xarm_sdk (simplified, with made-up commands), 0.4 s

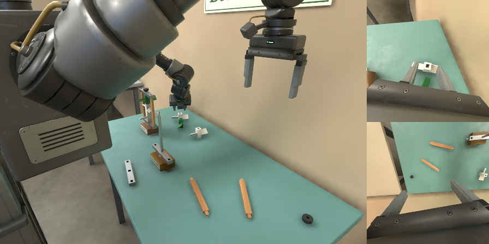R 487 -323 377, 0 0 -100, 0 100 0, 110. L 686 289 87, 38 55 -74, 82 -58 -1, 46. Base. Camera -1 -584 531, 57 70 -43, 77 -64 -2
right.set_servo_cartesian([487.3, -323.1, 376.7, 180.0, 0.0, 180.0])
right.set_gripper_position(850)
left.set_servo_cartesian([686.2, 289.1, 87.3, -179.5, -42.1, 54.4])
left.set_gripper_position(354)
base.move(0.0, 0.0, 0.0)

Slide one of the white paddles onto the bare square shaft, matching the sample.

right.set_servo_cartesian([487.7, -322.8, 376.7, 180.0, 0.0, 180.0])
left.set_servo_cartesian([698.3, 300.1, 51.7, -179.6, -42.1, 54.5])
left.set_gripper_position(261)
